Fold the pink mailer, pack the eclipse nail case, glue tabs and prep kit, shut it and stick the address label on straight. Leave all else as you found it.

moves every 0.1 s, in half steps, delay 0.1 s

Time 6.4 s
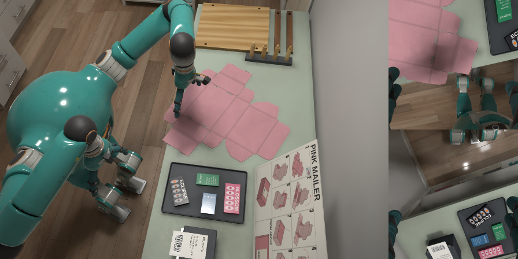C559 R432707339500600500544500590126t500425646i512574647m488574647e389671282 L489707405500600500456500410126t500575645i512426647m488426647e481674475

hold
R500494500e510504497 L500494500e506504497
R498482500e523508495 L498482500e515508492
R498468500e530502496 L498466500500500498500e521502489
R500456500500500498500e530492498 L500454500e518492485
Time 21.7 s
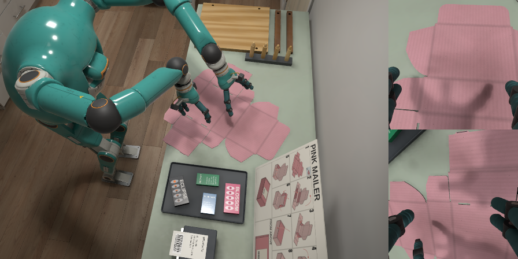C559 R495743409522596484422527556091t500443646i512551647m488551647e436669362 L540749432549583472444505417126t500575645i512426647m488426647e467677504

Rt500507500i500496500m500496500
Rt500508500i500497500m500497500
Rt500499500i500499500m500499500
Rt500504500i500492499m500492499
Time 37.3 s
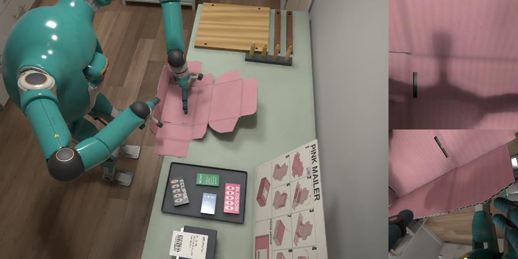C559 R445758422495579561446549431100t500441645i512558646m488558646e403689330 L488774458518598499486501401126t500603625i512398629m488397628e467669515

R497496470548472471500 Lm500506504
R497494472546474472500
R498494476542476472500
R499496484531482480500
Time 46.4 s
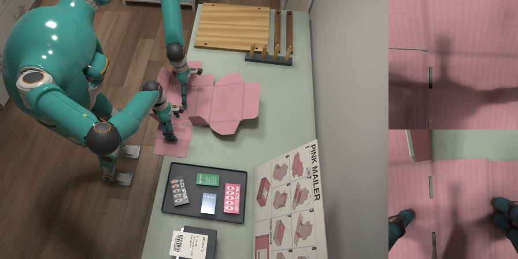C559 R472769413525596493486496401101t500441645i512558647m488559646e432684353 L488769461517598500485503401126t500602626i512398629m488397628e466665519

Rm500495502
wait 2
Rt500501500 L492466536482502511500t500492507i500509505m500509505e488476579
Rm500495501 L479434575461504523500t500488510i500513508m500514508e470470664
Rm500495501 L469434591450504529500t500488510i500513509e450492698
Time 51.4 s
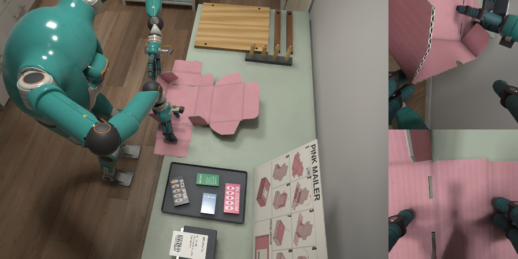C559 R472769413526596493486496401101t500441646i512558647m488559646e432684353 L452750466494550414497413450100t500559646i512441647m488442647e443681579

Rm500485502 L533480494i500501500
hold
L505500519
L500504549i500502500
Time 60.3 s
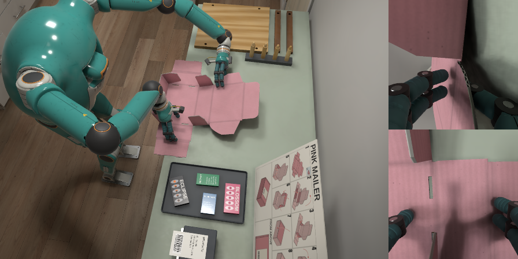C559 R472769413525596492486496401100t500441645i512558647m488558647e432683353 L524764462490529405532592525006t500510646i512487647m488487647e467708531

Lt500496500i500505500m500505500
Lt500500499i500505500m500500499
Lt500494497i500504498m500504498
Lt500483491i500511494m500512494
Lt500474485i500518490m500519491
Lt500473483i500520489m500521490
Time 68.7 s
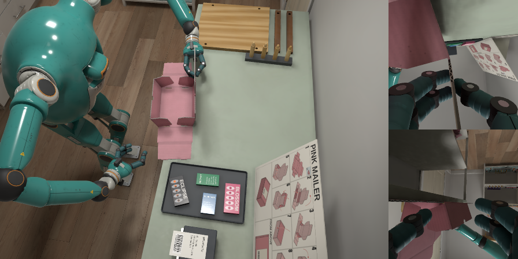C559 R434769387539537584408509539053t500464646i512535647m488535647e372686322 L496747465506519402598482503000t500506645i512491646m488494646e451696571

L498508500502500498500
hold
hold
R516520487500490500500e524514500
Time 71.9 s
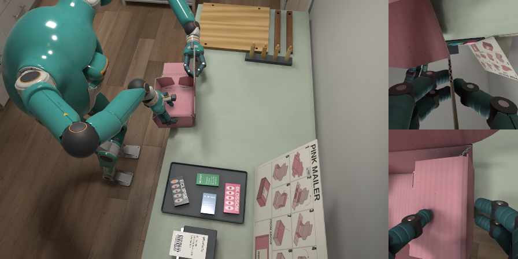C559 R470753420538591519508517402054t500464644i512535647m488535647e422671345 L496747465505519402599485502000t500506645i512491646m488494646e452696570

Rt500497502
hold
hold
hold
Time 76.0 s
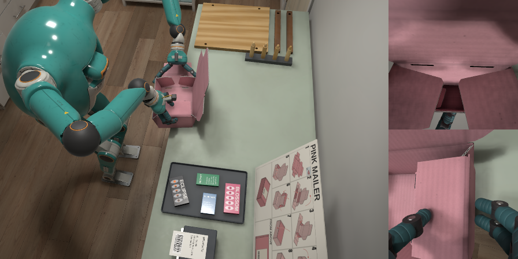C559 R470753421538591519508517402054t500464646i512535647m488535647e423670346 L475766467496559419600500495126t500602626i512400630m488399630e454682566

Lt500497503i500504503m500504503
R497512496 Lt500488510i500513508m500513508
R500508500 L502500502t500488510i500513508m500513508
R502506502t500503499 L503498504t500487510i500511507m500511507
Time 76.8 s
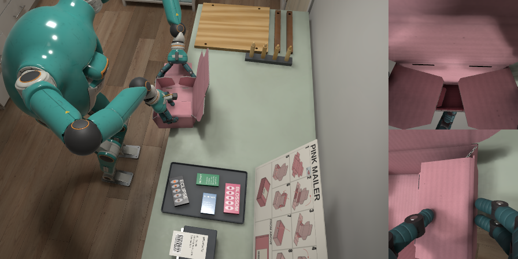C559 R471753422537591519508517402051t500467645i512535647m488535647e424670347 L475765468496559419600500495126t500588637i512420643m488405633e454681566

Lt500473511i500515505m500525512
Rt500498501 Lt500470511i500519506m500526511
Rt500497501 Lt500472508i500518505m500525510
Rm500497499 Lt500475506i500519506m500524509
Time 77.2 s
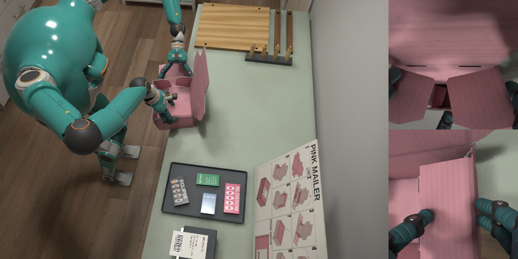C559 R471753422537591518508517402054t500465645i512535647m488537647e424670347 L475765468496559419600500495115t500564648i512435647m488429645e454681566

L500500500t500488504i500510504m500513506
Rm500497499 Lt500502500i500500501m500503502
Lt500509497i500494498m500496498
Rm500497500 Lt500514496i500486497m500488497
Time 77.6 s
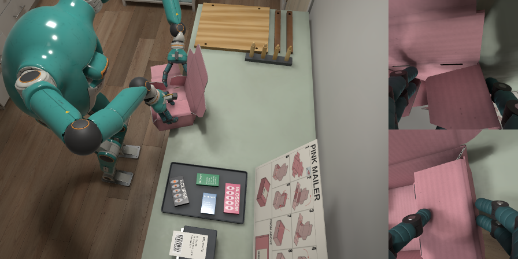C559 R471753422537591519508517402056t500463646i512535647m488536646e424670347 L475765468496559419600500495091t500552651i512445651m488443651e454681566

Rm500496500 Lt500521495i500481495m500482495
Lt500519495
Li500491497m500492497
Rt500501499
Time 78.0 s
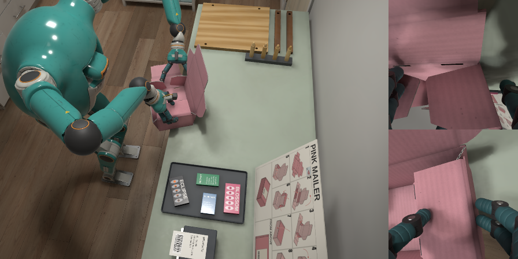C559 R471753422537591519508517402056t500463646i512535647m488536647e424670347 L475765468496559419600500495126t500574646i512427647m488426647e454681566

R500500500500500500500 Lt500501499
hold
Rm500496500
Rt500502500
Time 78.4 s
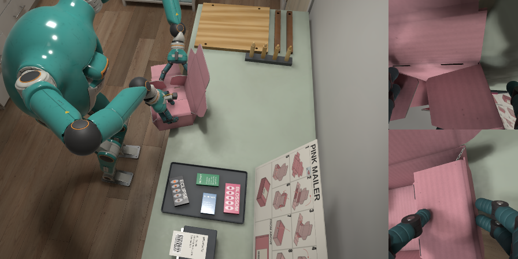C559 R471753422537591519508517402056t500463645i512535647m488536647e423670347 L475765468496559419600500495126t500576644i512425646m488425646e454681566

Rm500496499
hold
R500504498m500496499
R500506498498502502500t500503500
R500508498 L498500498
Rm500496500
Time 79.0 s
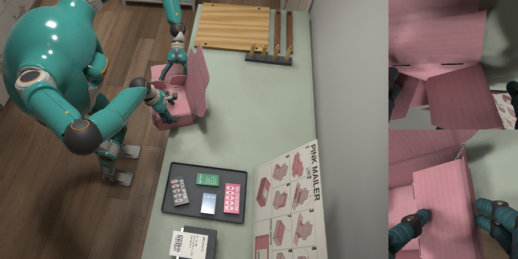C559 R471753422537591519507517402056t500462645i512535647m488535646e424670347 L475765468496559419600500495126t500576644i512425646m488425646e454681566

hold
Rt500505501
hold
hold
hold
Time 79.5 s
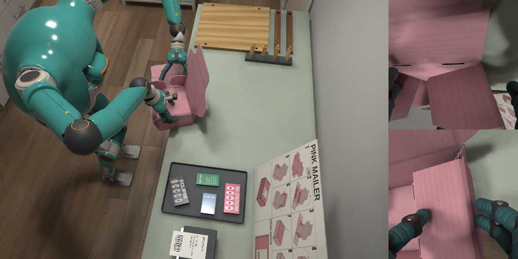C559 R471753422537591519508517402055t500463646i512535647m488535647e423670347 L475765468496559419600500495126t500576644i512425646m488425646e454681566

Rt500506499 L500500500
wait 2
L499498504t500504498i500496498m500496498
L495498509t500513492i500487492m500488492
Rm500497500 L495498509500498500500t500520486i500479487m500479487
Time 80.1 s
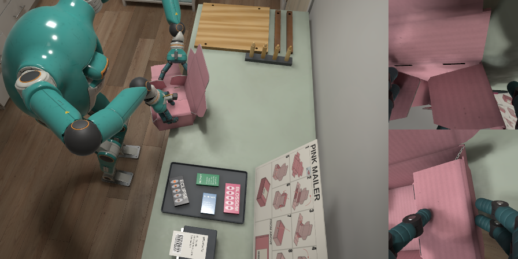C559 R471753422537591519507517402054t500464646i512535647m488535647e423670347 L474765469496559419600500495126t500581642i512421644m488421644e453680567

Rt500505499 L495498509500496500500t500521484i500477485m500477485
L494498511500496500500t500515488
Rm500497499 L494498511500496500500
Rt500505499 L494498513500496500500
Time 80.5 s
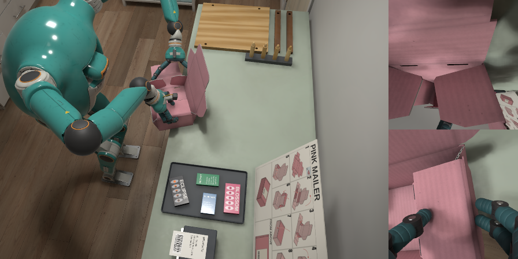C559 R471753422537591519507517402054t500464645i512535647m488535647e423670347 L473764471498559419600500498126t500601626i512399630m488399629e451680570

L492496514500496500500
L490496512500496500500
L488498512500494500500
L485498509500492500500
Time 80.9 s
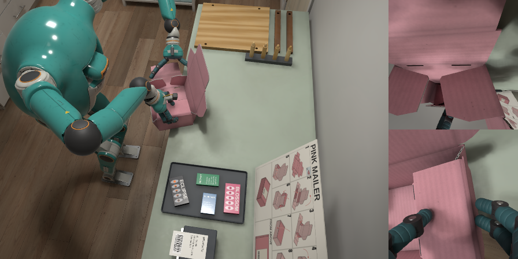C559 R471753422537591519507517402053t500465645i512535647m488535646e423670347 L471764474501559419600500502126t500602626i512398629m488398629e448680574

Rt500503500m500498500 L485498505500492500500
L484500503500492500500
L484500499500492500500
L487500498500492500500
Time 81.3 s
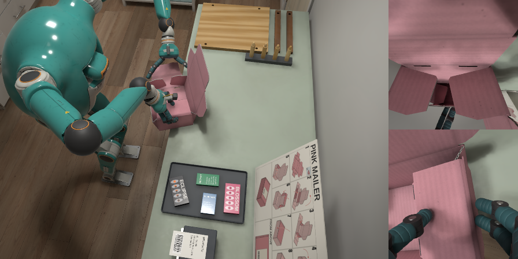C559 R471753422537591519507517402053t500465645i512535647m488535646e423670347 L467763475507559419600500508126t500602626i512398629m488398629e445681577

L487500498500494502500
Rt500503500 L489500496500494500500
Rt500502500 L491502495500494500500
L496504489
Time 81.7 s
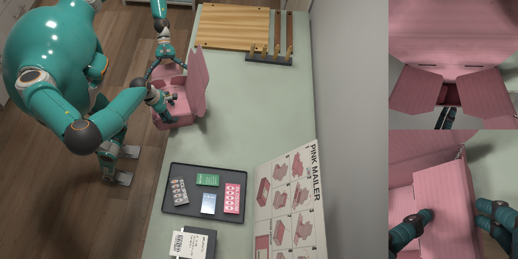C559 R471753422537591519507517402053t500465645i512535647m488535646e423670347 L465764474510559420599500513126t500602626i512398629m488398629e444683578

L502504477
Rm500498501 L505504473
L505504473
L505506473
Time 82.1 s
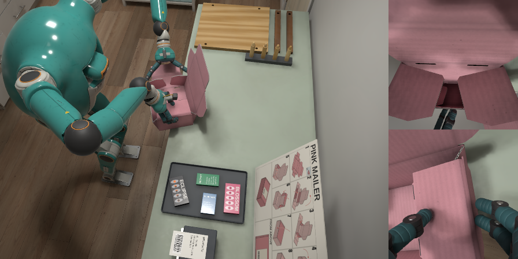C559 R471753422537591519507517402053t500465645i512535647m488535647e423670347 L465764469510559420599500513126t500602626i512398629m488398629e448685575

L506506475
Rt500502501
L501500496
Rt500501500m500499499 L500500500
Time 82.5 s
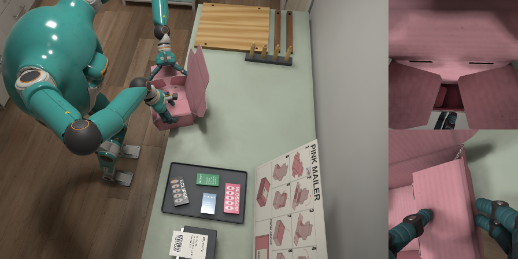C559 R471753422537591519507517402053t500465646i512535647m488535647e423670347 L466765465510559420599500513126t500602626i512398629m488398629e450686572

hold
L502500500
R500506498498502500500 L508500501500504500500
R500506498498504500500 L515502503500508500500
R502506500498506500500 L523502504500510500500
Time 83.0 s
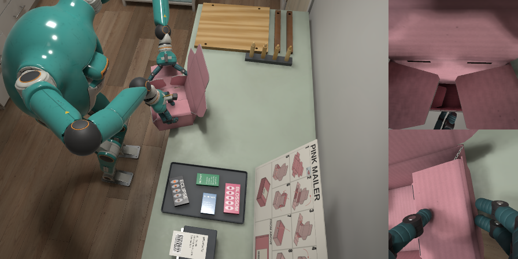C559 R471753421537591518506517402054t500464645i512535647m488535646e423670347 L468765466508559420599500510126t500602626i512398629m488398629e451685571

R504506499498506502500 L527500503500512500500
R504506499498508502500 L527500503500514500500
R504506499498508500500 L527500503500516500500
R504506499498508500500 L529500501500516500500
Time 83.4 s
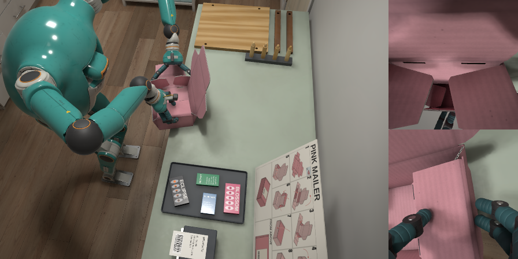C559 R472753421538591516501517402054t500464645i512535647m488534646e424671348 L473765467500559419600500499126t500602626i512398629m488398628e453682567

R504504499498508500500 L528502499500516500500
R506504501498508500500m500499500 L529502501500516500500
R506506501498508500500m500499500 L527500501500516500500
R506506501498508500500m500499500 L526500499500514500500
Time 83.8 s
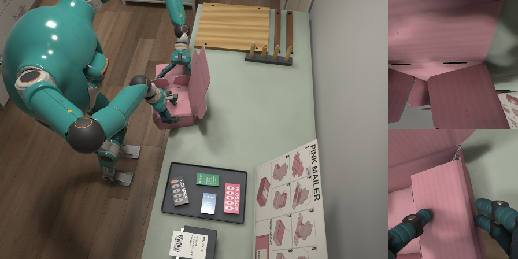C559 R473753422539591514496517402054t500464645i512535647m488535646e426671349 L479765467490558420599500487126t500602626i512398629m488398629e457681562

R504504501498508500500m500499500 L522502498502512500500e517494469
R504504501498508500500m500499500 L520500498502510500500e514492473
R504506499498506500500m500499500 L516498499500510500500
Rm500499500 L508502501
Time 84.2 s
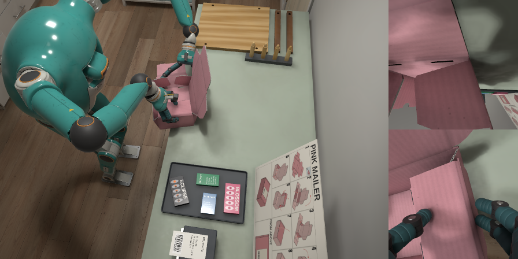C559 R473753422539591512491517402054t500464645i512535647m488535647e427671350 L483765466483559421598500478126t500602626i512398629m488398629e460680557

hold
Rt500501501
hold
L500500502t500496504i500504503m500505504
L497500509t500488510i500513508m500513508
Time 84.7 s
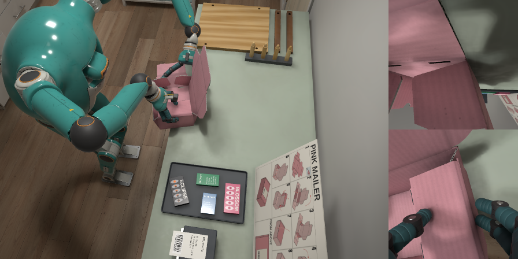C559 R473753422540591512491517402054t500464646i512535647m488535647e427671350 L483765467482559421597500478126t500602626i512399629m488399629e460680557

L495500515498498498500t500488510m500513508
L493498519t500486511i500511507m500511507
Rt500501500 L492496524496498499500t500487509i500510506m500510506
L491494528495498497500t500486508i500513508m500513508
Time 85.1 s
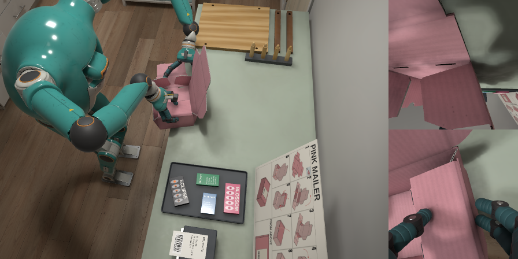C559 R473753422540591512491517402054t500464646i512535647m488535647e427671350 L482764471484558420598498479126t500586639i512413639m488413639e457680561

L487496531495498497500t500487506i500512508m500512508
Rt500500499m500498500 L484494533493498497500t500490504i500511506m500510506
L478492536491496495500i500511503m500511503
L473488533491496494500t500497500i500513501m500513501
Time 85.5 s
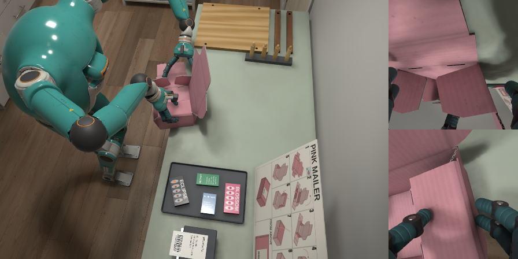C559 R473753422539591512491517402055t500464645i512535647m488535647e427671350 L478763478488554417598494482126t500572646i512427647m488427647e451681570

R502504500 L468484528488496492500t500497500i500512500m500512500
L463482521486494492500t500495500i500511500m500511500
L460480513486492490500t500490500i500511500m500511500
Rt500501501 L458482503486492490500t500490500i500505500m500505500
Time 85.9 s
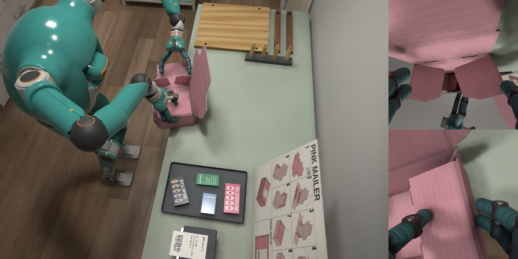C559 R473753422539591512491517402055t500464645i512535647m488535647e427671350 L470759483495547412598486487106t500566646i512442647m488442647e441682581

L457484495486494492500t500491500i500505500m500504500
L459486487489496494500t500492500i500502500m500502500
L462488478491496494500t500497501i500507500m500507500
L465492474491496494500t500501500i500501500m500501500
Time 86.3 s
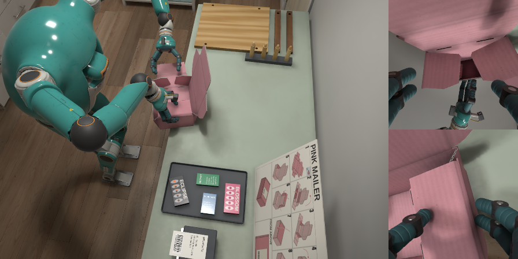C559 R473753422539591512491517402054t500464646i512535647m488535647e427671350 L461755480502539408598479493091t500556646i512447647m488447647e434685586

L471494475491496495500t500499500i500502500m500502500
L479498473493496497500t500486499i500509500m500509500
L489500472t500497499i500498500m500499500
L497500472498498498500
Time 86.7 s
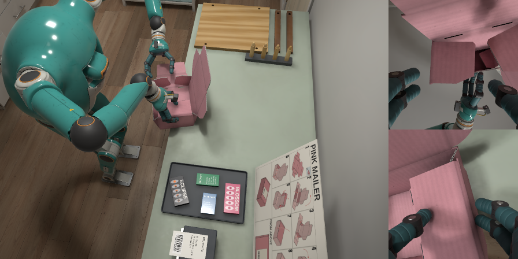C559 R473753422539591512491517402054t500464646i512535647m488535647e427671350 L456755474505535406597476496079t500549646i512453647m488453647e434692587

L502502475
L504504477t500503500
L506504477500498500500
L506504477
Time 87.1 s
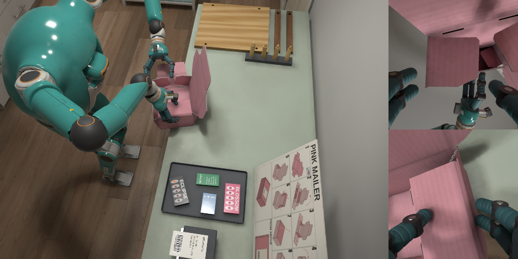C559 R473753422539591512491517402054t500464646i512535647m488535647e427671350 L457755468506534406597476498090t500554645i512447647m488448647e436697585

L506502477
L508502478500498500500
L508504478
Rt500501500m500498499 L506504479
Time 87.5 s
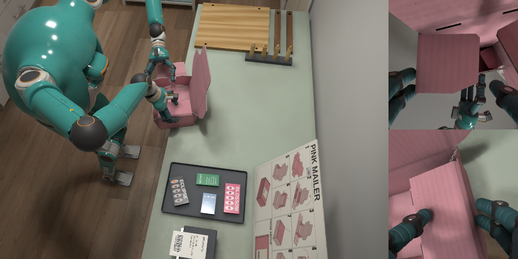C559 R473753422539591512491517402054t500464646i512535647m488535647e427671350 L458756463507534406597476499090t500554645i512447647m488448647e439701583

L506502477500498500500
L506502479
L505504483
hold
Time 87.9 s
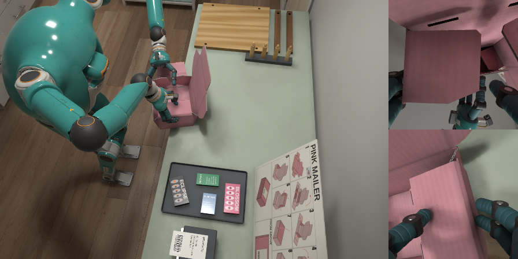C559 R473753422539591512491517402054t500464646i512535647m488535646e427671350 L460756458508534406597476499090t500554645i512447647m488448647e441705580

L502502498
Rm500498500
L500500500
L502500500
R504506499 L508500501500502500500
Rm500497501 L515500503500504500500
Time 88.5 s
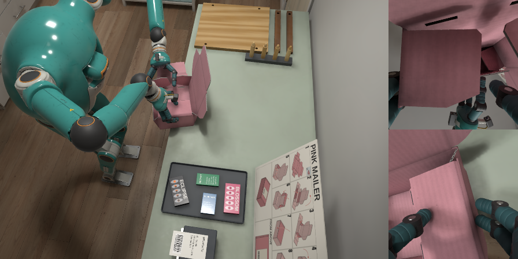C559 R473753422540591512491517402054t500464646i512535647m488535646e427671350 L460756458508534406597476499090t500554645i512447647m488447647e442704580

R506504497 L519500505500506500500
R504504497 L521500506500506500500i500501500e523462482
R504504499 L523500506500506500500
R504506499m500499500 L521500504500508500500i500502500
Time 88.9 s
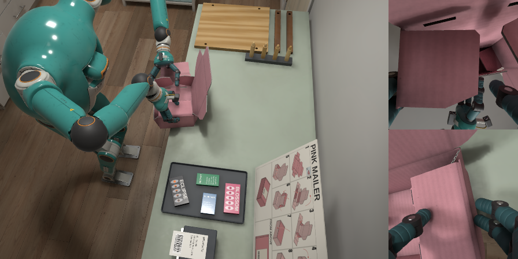C559 R474753422540591512490517402054t500463646i512535647m488534647e427671350 L464756460504534406597476495091t500554645i512446647m488446647e446697576

R506504499 L519500505500510500500
R506504497m500500499 L521500504500508500500
R506506497t500502499m500501499 L521500504500508500500i500503500
R504506497 L519500505500508500500
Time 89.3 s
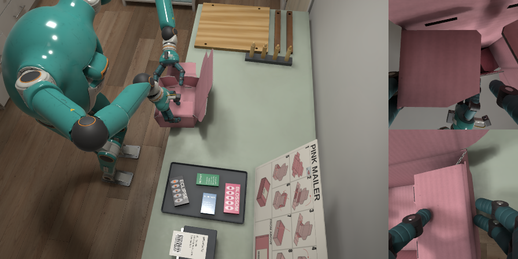C559 R476753422540591512490517402054t500463646i512535647m488533647e427671350 L468756461498534406596476489091t500554646i512446646m488446647e450691572

R504506497m500502500 L519500505500508500500
R504504499 L517500503500506500500
R504504499 L515500503502506500500
Rt500501501 L513500502
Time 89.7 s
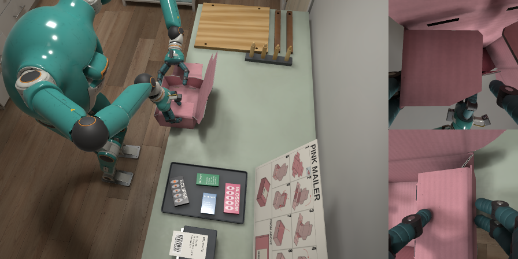C559 R477753422540591512490517402054t500464645i512535647m488535646e427672350 L472756462493534406596476484091t500554646i512447646m488447647e452689569

L508500501500502500500
R500506498
hold
hold
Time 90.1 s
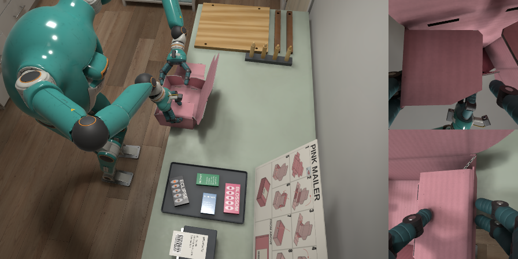C559 R477753422540591512491517402054t500464645i512535647m488535646e427672350 L473756462491534406595476482091t500554646i512447646m488447647e453688569

L497492505499500506500t500499500m500501500
L491480508496500513500t500497500i500504500m500502500
L487472508495500517500t500487500i500510500m500510500
L488470512494500521500t500476499i500518500m500518500
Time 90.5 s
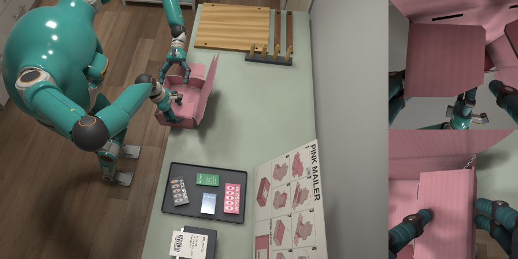C559 R477753422540591512491517402054t500464645i512535647m488535646e427672350 L472753463489532406597481482087t500552646i512449646m488448647e452686570

L500476514490500526500t500474497i500520499m500520499
L519484513491500528500t500509500i500495500m500495500
L539496511491500528500t500518501e517504479
L550502509492500524500
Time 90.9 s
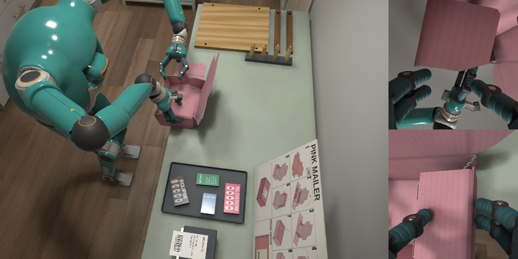C559 R477753422540591512491517402054t500464646i512535647m488535646e427672350 L473748466484523404599499483062t500539646i512460647m488459647e453686569

L550504509495500515500
L544506510497500509500
L534506508
L525508506
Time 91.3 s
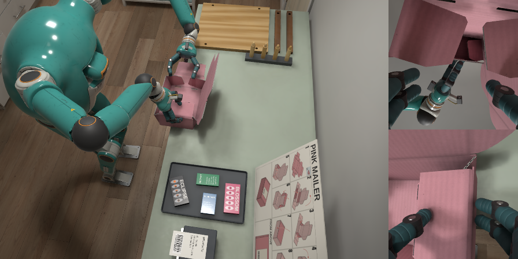C559 R477753422540591512491517402054t500464646i512535647m488535646e427672350 L484749468482518403598509483083t500550646i512451647m488451647e456689564

L513506502500500502500
hold
hold
hold
